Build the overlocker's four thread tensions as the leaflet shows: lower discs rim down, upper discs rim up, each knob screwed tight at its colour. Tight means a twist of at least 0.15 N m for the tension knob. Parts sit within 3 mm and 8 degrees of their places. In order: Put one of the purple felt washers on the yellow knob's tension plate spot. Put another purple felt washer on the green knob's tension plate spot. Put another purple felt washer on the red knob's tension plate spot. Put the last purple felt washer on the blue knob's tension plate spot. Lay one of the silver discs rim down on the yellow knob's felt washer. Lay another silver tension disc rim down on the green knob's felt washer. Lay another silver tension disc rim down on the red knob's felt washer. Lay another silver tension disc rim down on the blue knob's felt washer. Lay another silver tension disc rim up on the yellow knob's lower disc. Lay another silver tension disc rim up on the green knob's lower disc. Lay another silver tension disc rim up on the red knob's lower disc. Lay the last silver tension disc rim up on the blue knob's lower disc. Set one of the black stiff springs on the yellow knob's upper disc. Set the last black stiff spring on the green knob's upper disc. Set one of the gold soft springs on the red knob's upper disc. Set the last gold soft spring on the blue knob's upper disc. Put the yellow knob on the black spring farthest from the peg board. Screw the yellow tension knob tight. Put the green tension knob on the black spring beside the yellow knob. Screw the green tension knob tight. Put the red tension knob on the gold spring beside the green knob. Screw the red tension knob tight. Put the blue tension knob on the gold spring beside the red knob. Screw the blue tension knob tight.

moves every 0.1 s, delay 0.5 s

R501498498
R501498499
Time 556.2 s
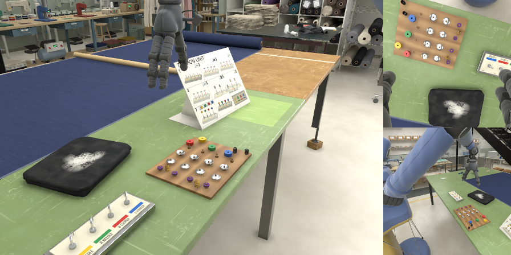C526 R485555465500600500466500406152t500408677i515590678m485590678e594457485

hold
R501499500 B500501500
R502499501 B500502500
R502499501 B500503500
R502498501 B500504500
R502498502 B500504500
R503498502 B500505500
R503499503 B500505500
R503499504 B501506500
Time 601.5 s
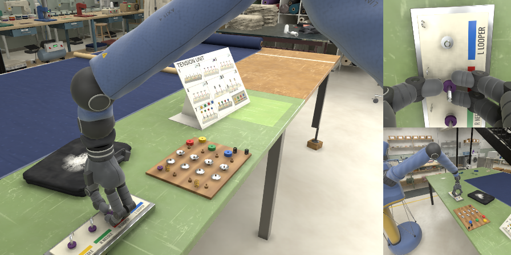C526 R447634409500600500580500441010t500483659i515515660m485515660e540485403

R500495499
R500489499
R501481499500507500500
R501474498500519500500
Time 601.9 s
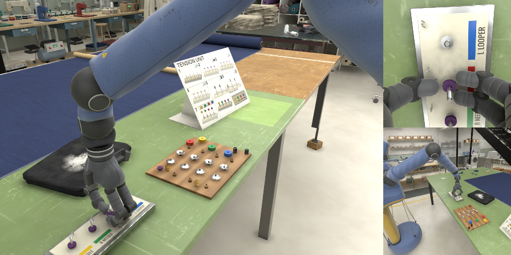C526 R447634409500600500580500441020t500478658i515521660m485520660e540485403

R503472503500530500500
R506475511500535500500
R510484520500537499500e515511512
R512490525500540499500
R514496527500542500500
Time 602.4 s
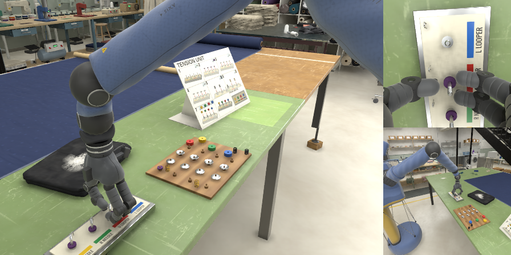C526 R447630409500600500578500438020t500478658i515521660m485521660e541483403

R513497528500543500500
R514497528500545500500
R514498527501545499500
R514499527501546499500
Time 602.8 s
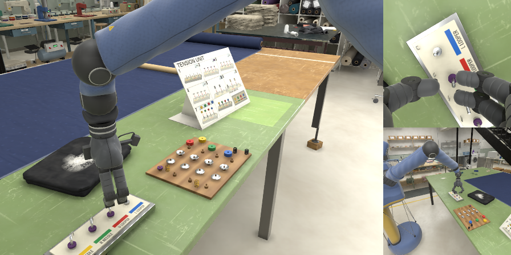C526 R449620413500600500539500408020t500478658i515521660m485521660e549483406

R513499527501547500500e511520511
R514499528501547500500e512521511
R515498528500547500500
R514498528500548500500e504507504
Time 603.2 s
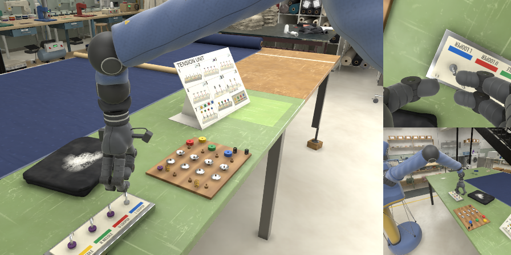C526 R454619426499600499476499403020t500478658i515521660m485521660e556490412

R514500527501547499500e502505502
R513500527501546499500
R514503527501545500500e502510504
R514506527501544500500e501508503
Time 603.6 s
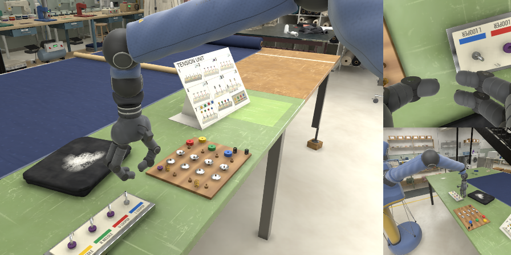C526 R460620438500600500420500440020t500478658i515521660m485521660e562497416

R513508526501542500500e500514505
R512512523501540500500e499518506
R510517520501539500500e496512503
R508519513501536500500e494512503
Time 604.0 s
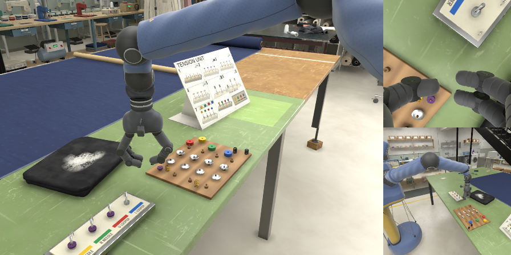C526 R466620451500600500400500506020t500478658i515521660m485521660e566500418

R504516506501533500500e496515504
R503512501501525501500
R501505499500512501500
hold
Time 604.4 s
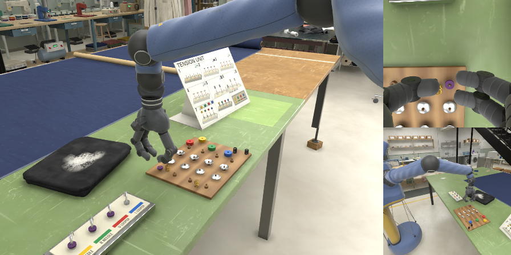C526 R471625463500600500424500565020t500478658i515521660m485521660e567504420

hold
hold
R501503498501500500500
R502508498
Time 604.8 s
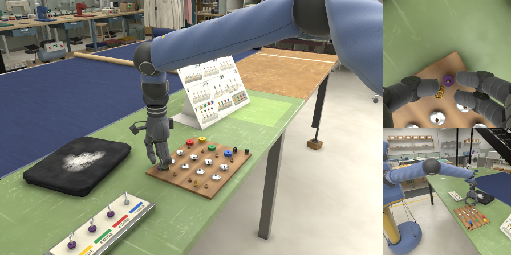C526 R473633467500600500462500593020t500478658i515521660m485521660e567509421

R502509498
R501507499500500500500
hold
hold
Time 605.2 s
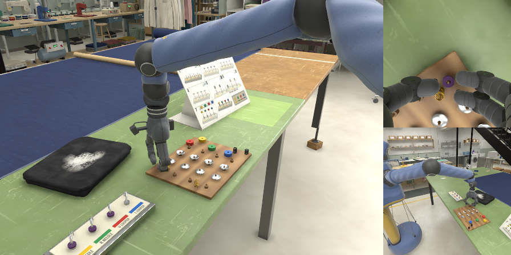C526 R473633467500600500464500593020t500478658i515521660m485521660e567509421

Rt500505500i500496500m500495500
Rt500506500i500495500
R501499499i500495500m500495500
Rt500504500i500495500m500495500
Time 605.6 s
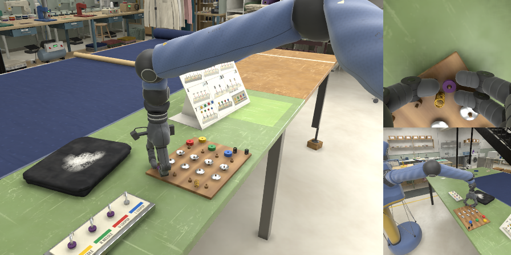C526 R473637467500600500464500593020t500478658i515521660m485521660e567511422

Ri500495500m500495500
Rt500498500i500498500m500495500
Rt500499499m500499499
Rt500501498i500499498m500499498
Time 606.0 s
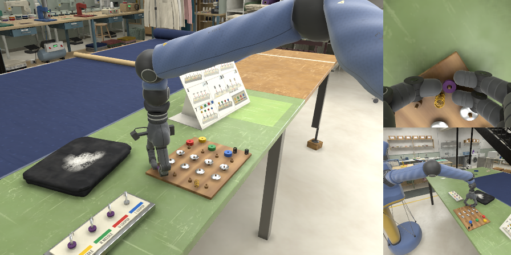C526 R473637467500600500464500593012t500483658i515517660m485517660e567511422

Rm500501499
Rt500503499i500499499m500499499
Rm500499500
Rt500502500
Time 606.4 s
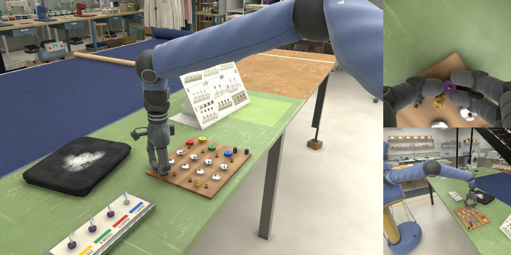C526 R473637467500600500464500593008t500483659i515514661m485513661e567511422

hold
Ri500498500m500498499
hold
hold
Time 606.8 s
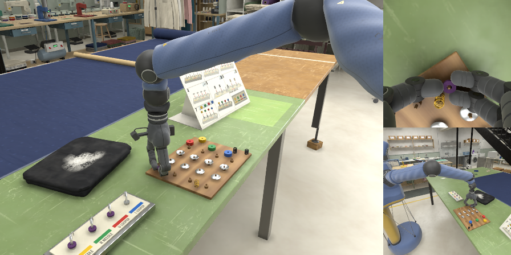C526 R473637467500600500464500593008t500484658i515514659m485514660e567511422

R500493498t500502499
R500488498500498500500
R500482498500487500500i500498499
R500478497500474500500
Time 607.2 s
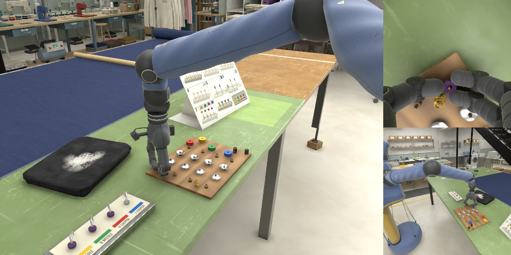C526 R473637467500600500464500593008t500484658i515514660m485513660e567511422

R499476494500466500500
R497477491500464500500t500503499m500498499
R495479487500461499500
R494483483500459499500
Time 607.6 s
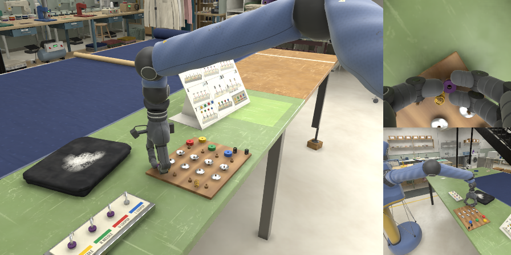C526 R473635467500600500462500592007t500484658i515514660m485513660e567510422

R493487480500457500500
R493491479499456500500
R492494478499455500500
R491496478500455500500
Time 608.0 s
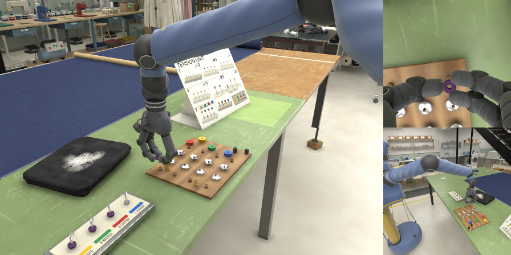C526 R472626464500600500422500562007t500484658i515514660m485513660e567503419

R491497477500454500500
R492497477500453500500
R492498477499452500500
R492498478499452500500e485489490
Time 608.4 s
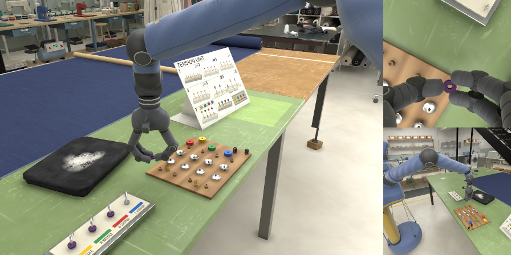C526 R469621456500600500400500503007t500485658i515514660m485513660e565494415

R492498479500454500500
R491498478500453500500
R492498477500455500500e486491490
R492498477499456500500e492499497
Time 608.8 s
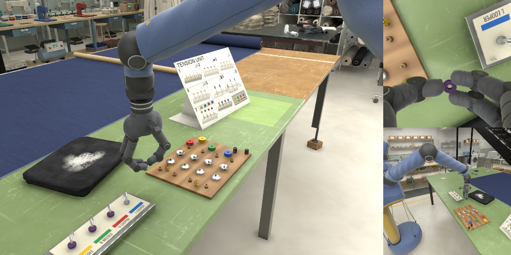C526 R465621447500600500422500438007t500485658i515514660m485513660e560486410

R492500478499457501500e496506503
R492500478499459501500i500497498e493504501
R492501478500461500500e492505500
R491500478500462500500e491505500
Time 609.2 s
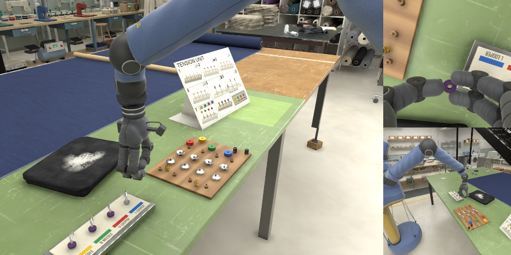C526 R461621438501600501480501402007t500485658i515514660m485513660e554479405

R493502480500465500500e494509503
R495503485500469500500e495510504
R498503492499481500500e496509504
hold
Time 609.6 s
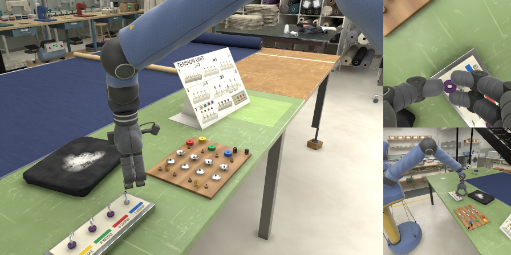C526 R457622429500600500542500409007t500485658i515514660m485513660e552477403

R500498498
hold
R500498498501500501500
R500498499
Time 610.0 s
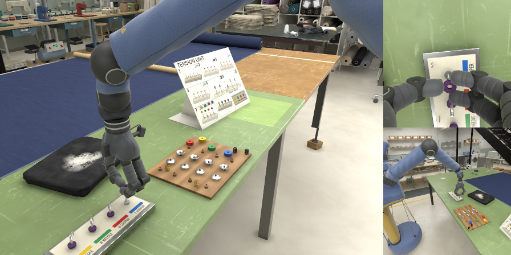C526 R455623422500600500580500439007t500485658i515513659m485513660e549479403

R501499499500500500500
R500500499
R500501499
R500502499
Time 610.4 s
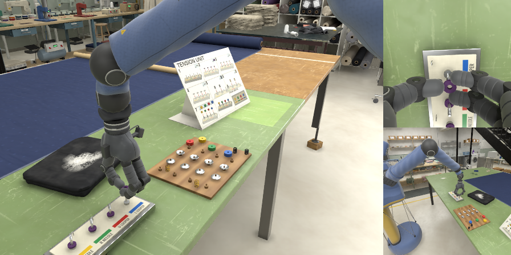C526 R454624421500600500581500441007t500485658i515513659m485513660e549479404

R501503499
R501503498
R501502498
R500503499
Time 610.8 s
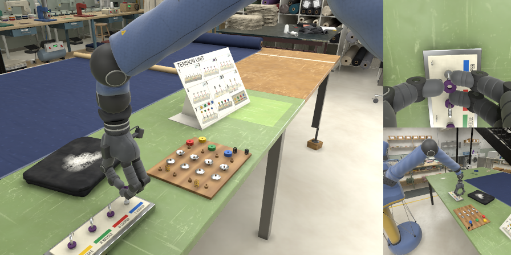C526 R454624421500600500581500441007t500485658i515513659m485513660e549480404

R500503499
R501504499
R501504499
R501504499
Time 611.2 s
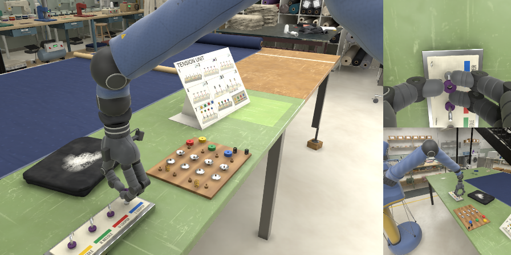C526 R454626421500600500581500441007t500485658i515513659m485513660e549481404

R500503498
R500504498
R500504499
R501504499
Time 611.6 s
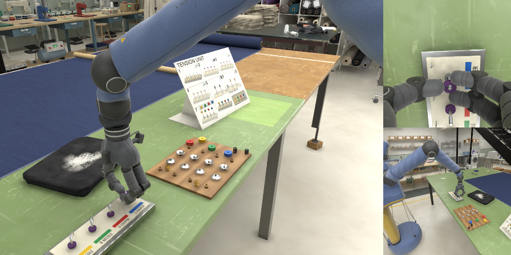C526 R454628421500600500581500441007t500485658i515513659m485513660e548482404

R501503499
R501503499
R501503499
R501502498
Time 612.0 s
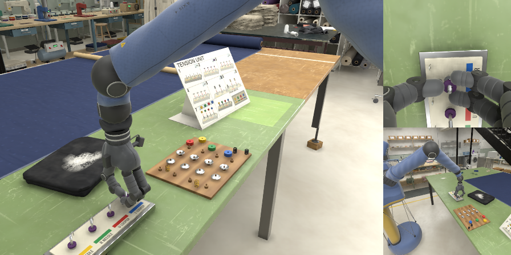C526 R454631421500600500581500441007t500485658i515513659m485513660e547483405

hold
R500499499
hold
hold
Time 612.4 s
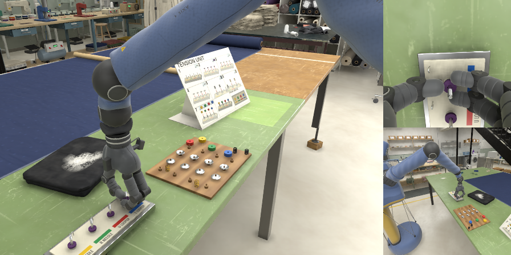C526 R454633422500600500581500441007t500485658i515513659m485513660e546484405

hold
Rt500501500i500499500m500499500
Rt500501500i500499500m500499500
Rt500498500i500502500m500502500
Rt500497500i500503500m500503500
Rt500496500i500504500m500505500
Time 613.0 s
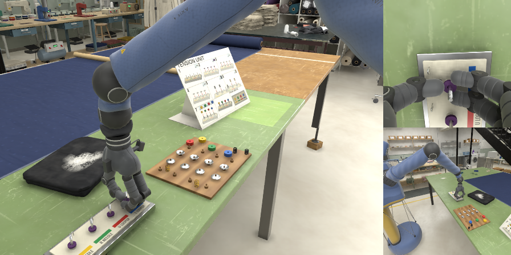C526 R454634422500600500581500441007t500485658i515513659m485513660e546485406

Rt500495500i500505500m500506500
Ri500505500
Rt500498500i500503500
hold
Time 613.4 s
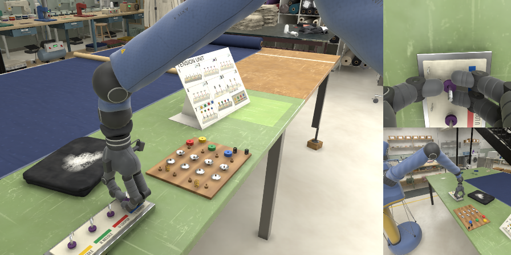C526 R454634421500600500581500441009t500483659i515515660m485514660e546485406

hold
R501495498t500493500i500507500m500506500
R501489498
R501479499
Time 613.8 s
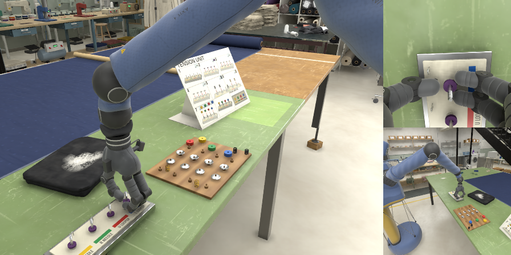C526 R454634422500600500581500441019t500478659i515520660m485520660e546485406

R501468499500502500500t500498500i500502500m500503500
R511467504500504500500
R529475514500504500500
R542487522500504500500
R547494525500505500500e540507513
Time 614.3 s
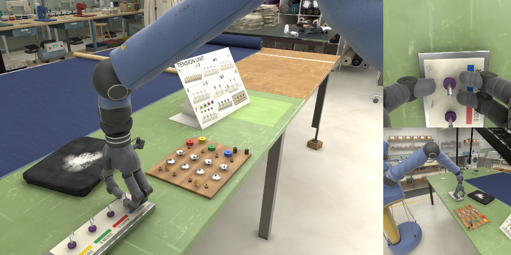C526 R454631421500600500581500441031t500472658i515526660m485525660e547484405

R547498524500505499500e539509513
R547499524500505499500
R547498524501506499500
R547498524501506499500
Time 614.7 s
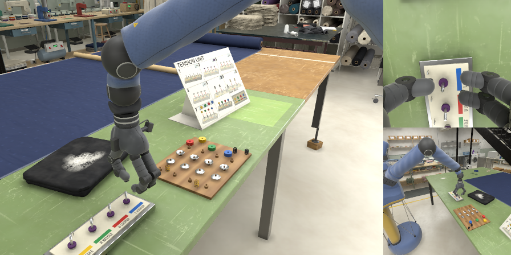C526 R462620426499600500578501437033t500471658i515527660m485527660e556478405

R547499524500505499500
R546501524500505499500
R547505524501505499500
R545509523501505499500
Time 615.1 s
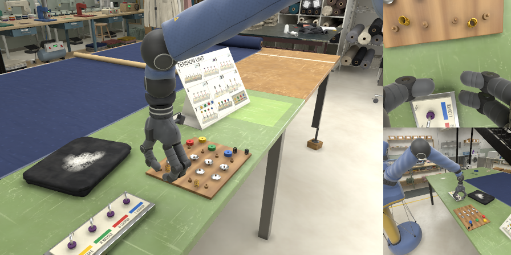C526 R482620437499600500573500432033t500471658i515527660m485527660e575480410

R539516520500505499500
R529522515500505499500
R518523509501504499500
R509519504501504499500
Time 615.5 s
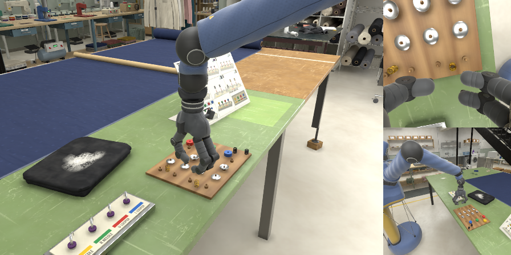C526 R501620448499600500567500426033t500471658i515527660m485527660e593483413

R503511500501503500500
R501504499
R501499498
hold
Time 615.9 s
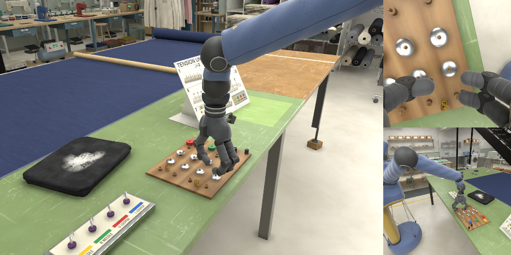C526 R516629457500600499562500421033t500471658i515527660m485527660e605490415

hold
R500501499
R500505498
R501506498
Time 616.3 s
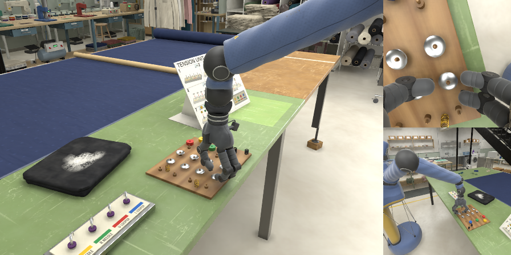C526 R517634457500600500559500419033t500471658i515527660m485527660e606494417

R501504499
R501501499
hold
Rt500506500i500496500m500496500
